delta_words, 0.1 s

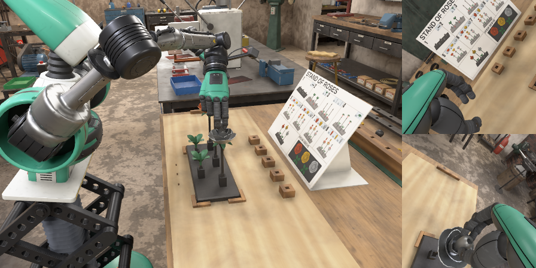R 43 355 798, 1 100 0, -10 0 -100, 16, tips 16 30 124, 24 61 126, 6 62 125, -10 43 56, -22 41 51. L 42 382 1228, 0 100 0, -96 0 29, 30, tips 15 -24 124, 23 -69 125, 6 -69 125, -10 -40 66, -21 -39 60. Base. Camera 598, -2 44 90, 100 4 0

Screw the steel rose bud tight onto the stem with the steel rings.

R right 0 ccw 1 close 1t499500500r500499500l501499501 L right 0 open 1t500500500i500501499m500500500r500500500l500500500 B500500500
